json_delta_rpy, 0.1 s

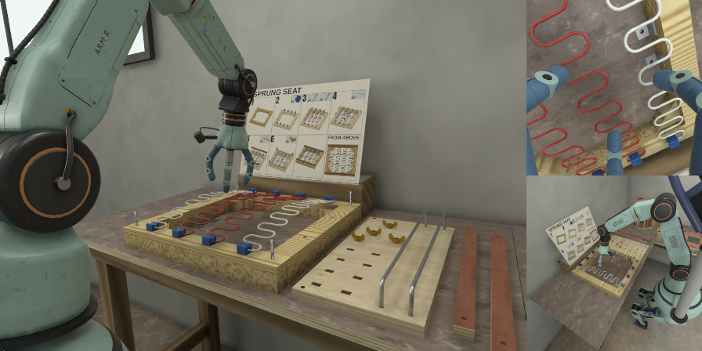R 452 107 118, -2 19 -98, 81 58 10, 90, tips 0 -57 147, 43 25 146, -45 26 147. Base. Camera -200 -458 283, 81 56 -18, 56 -83 -4

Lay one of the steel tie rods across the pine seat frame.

{"arm": {"position": {"x": -0.1, "y": -17.5, "z": 0.0}, "rotation": {"roll": -0.3, "pitch": -0.1, "yaw": 1.9}, "grip": 0.51, "thumb": {"thumb_x": 0.0, "thumb_y": 3.9, "thumb_z": 0.0}, "index": {"index_x": -3.5, "index_y": -1.9, "index_z": -5.0}, "middle": {"middle_x": 3.2, "middle_y": -1.9, "middle_z": -5.0}}}
